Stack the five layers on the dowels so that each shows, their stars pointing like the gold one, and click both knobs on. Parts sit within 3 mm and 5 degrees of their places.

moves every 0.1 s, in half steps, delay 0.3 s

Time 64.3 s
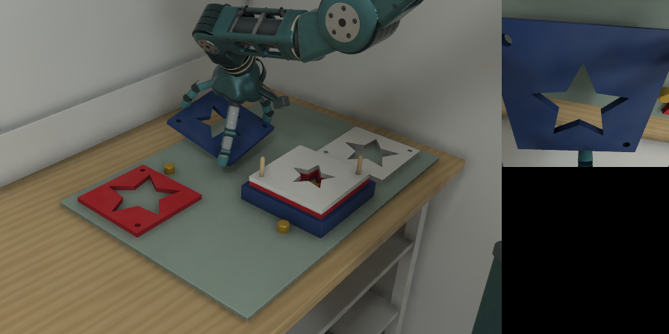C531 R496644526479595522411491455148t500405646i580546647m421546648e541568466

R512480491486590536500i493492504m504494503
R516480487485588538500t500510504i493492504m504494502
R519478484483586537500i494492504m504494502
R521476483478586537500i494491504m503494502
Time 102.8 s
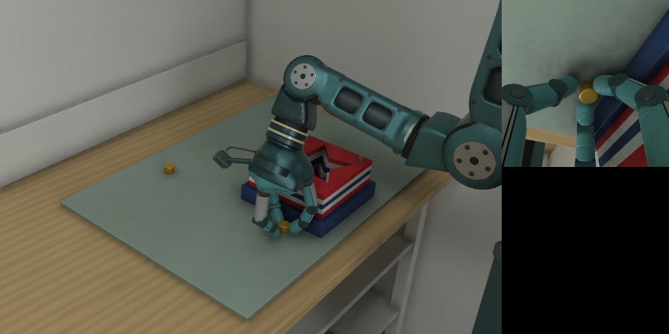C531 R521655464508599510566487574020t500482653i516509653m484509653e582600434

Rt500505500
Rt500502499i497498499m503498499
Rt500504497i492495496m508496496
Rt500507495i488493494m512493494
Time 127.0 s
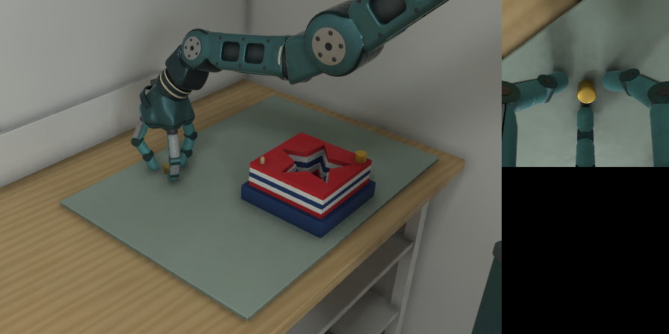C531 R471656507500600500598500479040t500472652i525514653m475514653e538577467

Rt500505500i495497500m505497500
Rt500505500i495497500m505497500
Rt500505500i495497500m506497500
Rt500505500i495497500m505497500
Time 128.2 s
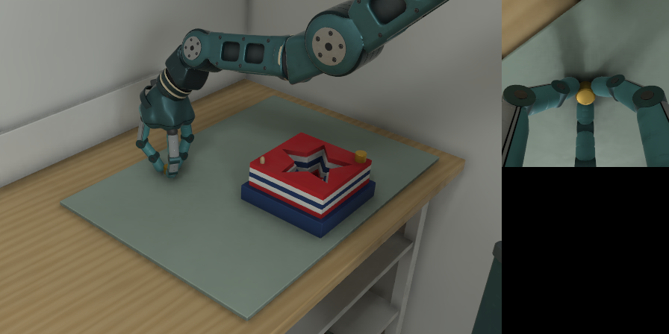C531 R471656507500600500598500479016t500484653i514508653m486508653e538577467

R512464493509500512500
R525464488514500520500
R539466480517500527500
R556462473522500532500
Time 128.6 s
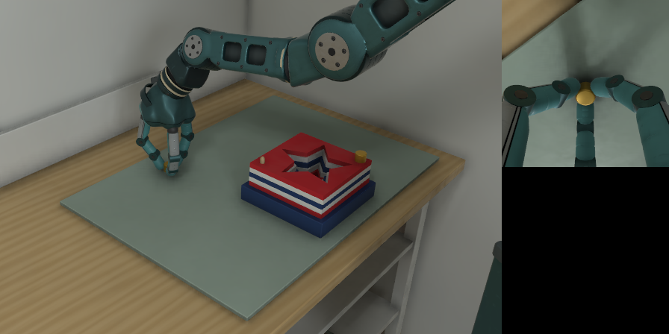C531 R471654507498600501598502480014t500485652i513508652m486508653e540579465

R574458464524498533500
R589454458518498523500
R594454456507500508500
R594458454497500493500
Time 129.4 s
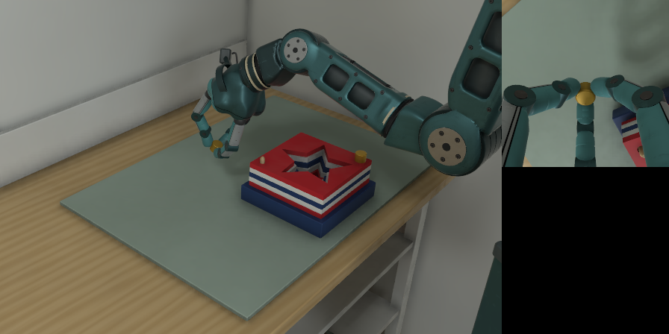C531 R496636496472594520594531483014t500485652i513508652m486508653e577600439

R531498486478500472500
R517502493486500482500
hold
R502500499
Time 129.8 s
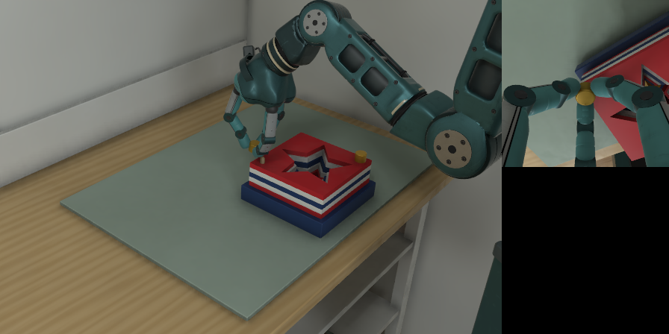C531 R510632489492599506597509480014t500485652i513508652m486508653e577600439

hold
hold
R500504500
R498508501
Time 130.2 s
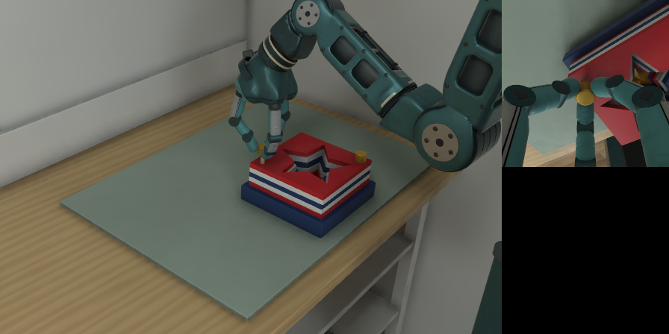C531 R513633488500600500598500479014t500485652i513508652m486508653e575599442

R498510501
R500510500
R500510500
R500510500
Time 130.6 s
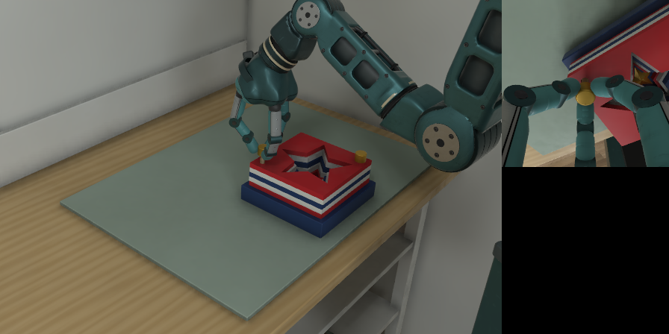C531 R513633488500600500598500479014t500485652i513508652m486508653e575599441

R500510500
R500512500
hold
hold
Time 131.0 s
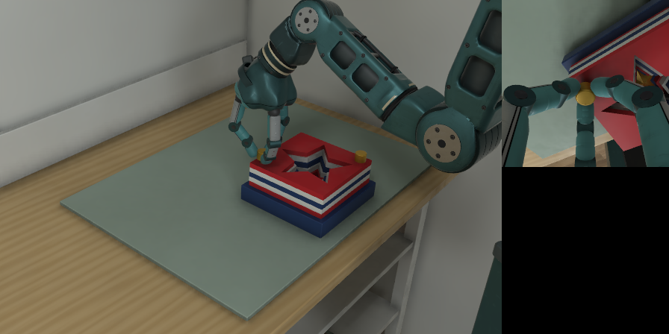C531 R513635488500600500598500479014t500485652i513508652m486508653e575599441

R501500497
hold
Rt500507497i491494495m510494495
Rt500503499i496498498m504497498
Rt500499500i501500500m499500500
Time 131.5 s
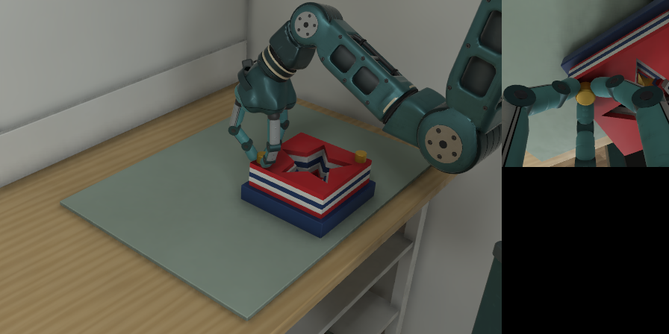C531 R513637488500600501598500479014t500485652i513508652m486508653e576599441

Rm499501500
Rt500498500i501501500m498501500
Rt500498500i502501500m498501500
Rt500497500i502501500m497502500
Ri502501500
Rt500499500
hold
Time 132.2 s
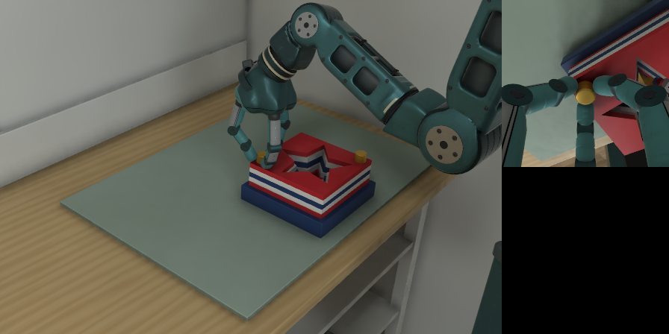C531 R513637488500600500598500479020t500482652i516509653m484509653e576599441

hold
R498494501
R500488500
R500486500
R500492500
R500496500t500499500
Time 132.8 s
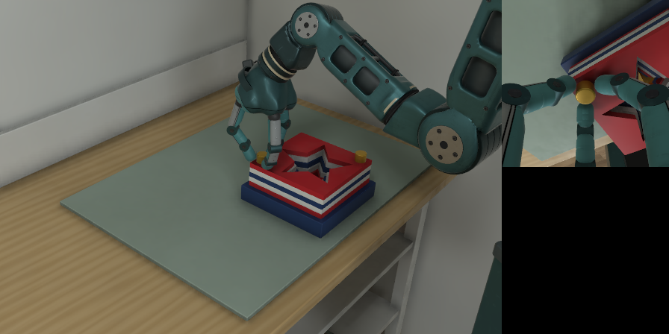C531 R513637488500600500598500479024t500480652i517510653m482510653e576599441

hold
hold
Rt500502500i498499500m502499500
R500500500t500505500i495497500m505497500
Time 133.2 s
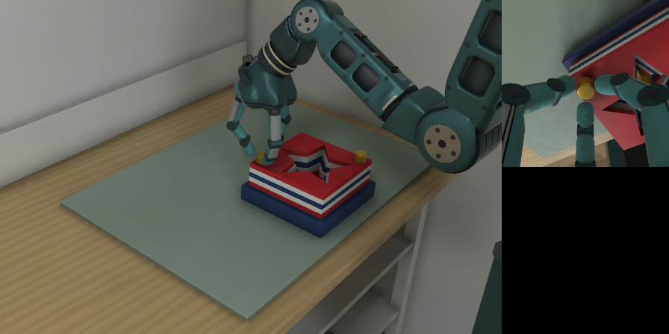C531 R513635488500600500598500479024t500480652i517510653m482510653e575599441

hold
Rt500505500i495497500m505497500
Rt500501500i499499499m505497499
Rt500503499i494496497m505497498
Rt500506497i490494495m508496496
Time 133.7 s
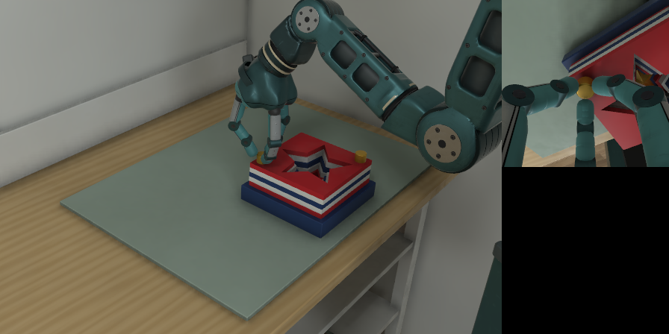C531 R513635488500600500598500479017t500483653i515508653m485508653e575599441

R500506500t500507497
R500512500i491495496
R500518500
R500522500m507496496
R500528500
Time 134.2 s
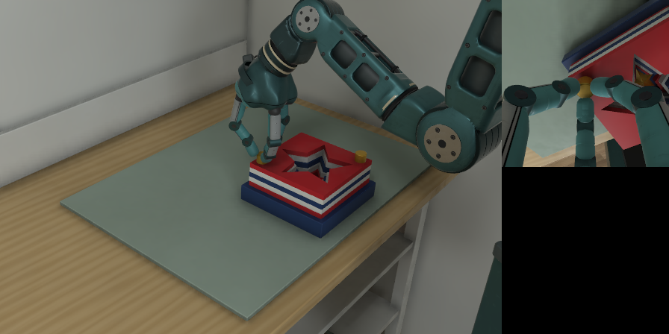C531 R513635488500600501598500479013t500485652i513507653m488507653e575599441

R499530498t500505498
R502530499i490494495m509495496
R502522499t500507497i488493494m510494495
R501512497
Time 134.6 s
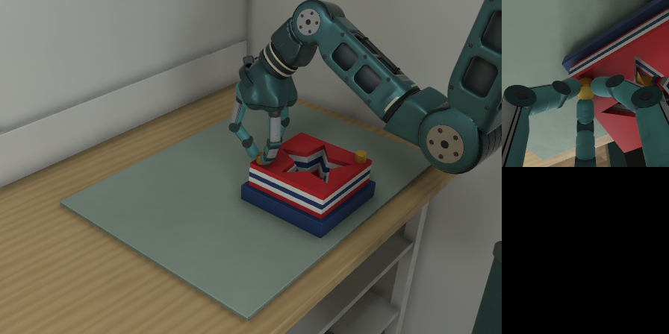C531 R513636488499600501598501479014t500485652i514508653m487508652e576599441

R501502497t500509496i487492494m512493494
R501492497t500510496i486492493m513492494
R502486499t500511495i484491492m514492493
R502486499i483490491m515491492
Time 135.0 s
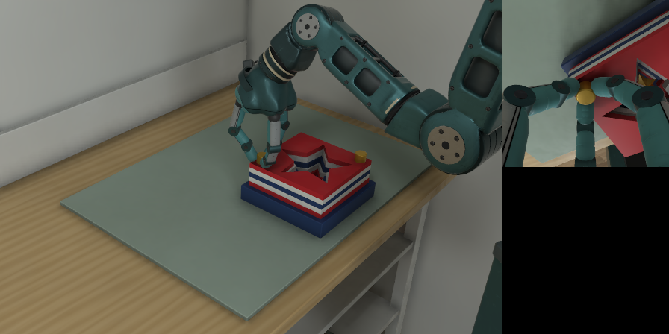C531 R513637488499600501598501479014t500485652i514508652m487508652e576599440

Rt500513494i482490490m517490490
Rt500513493i481489488m518490489
Rt500514493i480488488m519489489
Rt500515493i479488487m520489488
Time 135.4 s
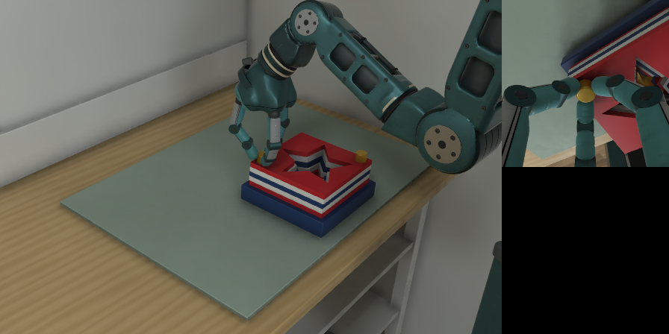C531 R513636488500600500598500479015t500485653i514508653m487508653e576599441

R498496501t500515492i477487486m521488487
Rt500516492i476486485m522488486
Rt500510495i485491491m514492492
Rt500502499i497498499m502499499
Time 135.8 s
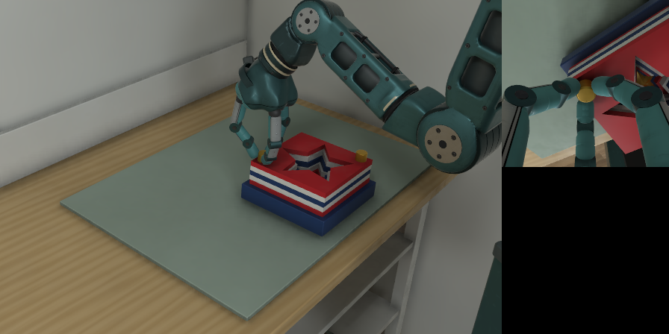C531 R513635488500600500598500479014t500485652i514508653m487508653e575599441

Rt500499500i501500500m499500500
Rt500498500i501501500m499501500
Ri502501499m499501499
Rt500497500i503502500m498501500
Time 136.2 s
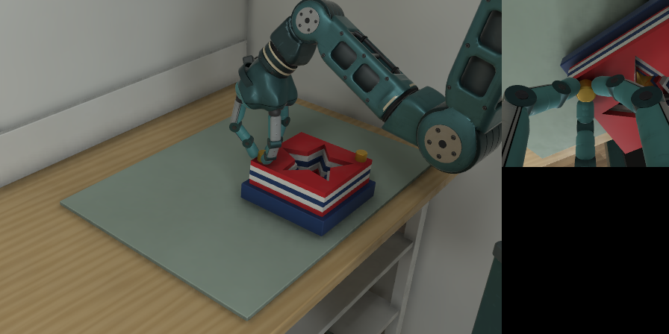C531 R513635488500600500598500479015t500485653i514508654m486508653e575599441

Rt500496500i504502500m496502500
Rt500497500i502501500
Ri501501499m498501500
Ri500500499
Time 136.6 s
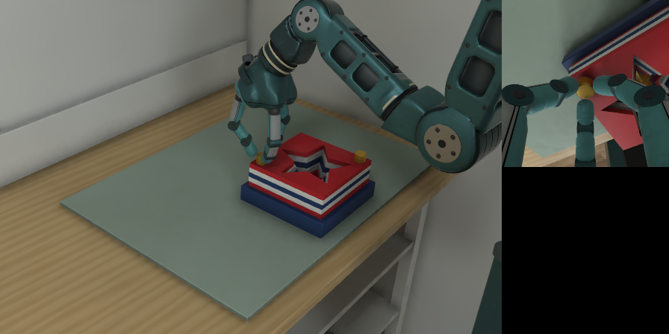C531 R513635488500600501598500479019t500483653i516509653m485509653e575599441

R500502500
R500506500
R500510500
R500512500
R500508500
